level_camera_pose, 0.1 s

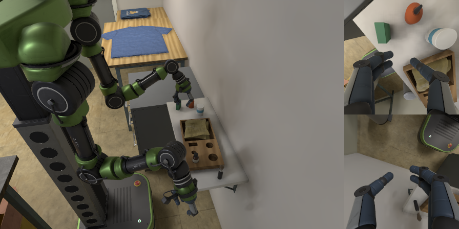R 27 782 374, 0 100 0, -58 0 82, 35, tips 0 -27 145, 12 25 147, -12 25 147. L 45 811 1004, 0 100 -1, 90 0 -43, 36, tips 0 27 145, 12 -26 146, -12 -27 147. Base. Camera 904, -2 67 74, 100 2 0
R507695343500600500442500582035t500500500i500500500m500500500 L511703501500600499590500457036t500500500i500500500m500500500 B500500500

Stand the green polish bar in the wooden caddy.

R507695343499600500442500582035 L506704516499600500594500465036i500499500
